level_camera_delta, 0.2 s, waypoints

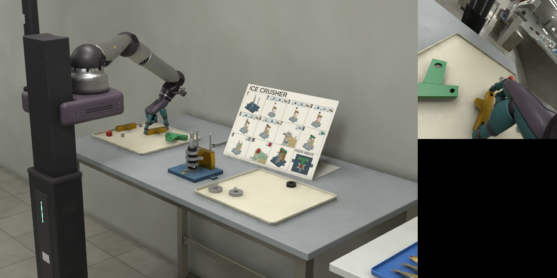R -230 789 2674, 0 100 0, -83 0 -56, 63, tips 15 -6 124, 15 101 125, 7 44 66, -10 40 59, -21 41 53. Base. Camera 813, 0 30 95, 100 0 0

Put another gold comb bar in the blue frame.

R500495495500500500485t501532502i501469503m500500497r500500499l500501498 B500501500
